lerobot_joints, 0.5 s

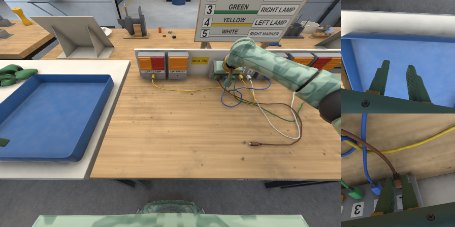R joints 89 37 -77 78 81 -82 67, 709 -249 44, 50 -1 -86, 1 100 -1, 13. L joints 121 111 -91 130 134 -119 49, 324 471 127, 15 -3 -99, 19 98 0, 30. Torso joints 223. Base. Head 0 53. Camera 191 0 428, 60 0 -80, 0 -100 0
{"right_j1.pos": 89.2, "right_j2.pos": 37.0, "right_j3.pos": -77.1, "right_j4.pos": 77.5, "right_j5.pos": 81.1, "right_j6.pos": -81.8, "right_j7.pos": 66.7, "right_grip.pos": 12, "left_j1.pos": 120.7, "left_j2.pos": 111.1, "left_j3.pos": -91.4, "left_j4.pos": 129.9, "left_j5.pos": 134.1, "left_j6.pos": -119.2, "left_j7.pos": 48.5, "left_grip.pos": 27, "t1.pos": 223.2, "forward.pos": 0.0, "left.pos": 0.0, "turn_left.pos": 0.0, "pan.pos": -0.1, "tilt.pos": 53.3}

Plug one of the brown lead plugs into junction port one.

{"right_j1.pos": 89.5, "right_j2.pos": 34.4, "right_j3.pos": -76.6, "right_j4.pos": 72.1, "right_j5.pos": 81.1, "right_j6.pos": -80.5, "right_j7.pos": 63.3, "right_grip.pos": 0, "left_j1.pos": 120.7, "left_j2.pos": 110.8, "left_j3.pos": -91.5, "left_j4.pos": 129.7, "left_j5.pos": 134.0, "left_j6.pos": -119.1, "left_j7.pos": 48.6, "left_grip.pos": 27, "t1.pos": 223.2, "forward.pos": 0.0, "left.pos": 0.0, "turn_left.pos": 0.0, "pan.pos": -0.1, "tilt.pos": 53.3}
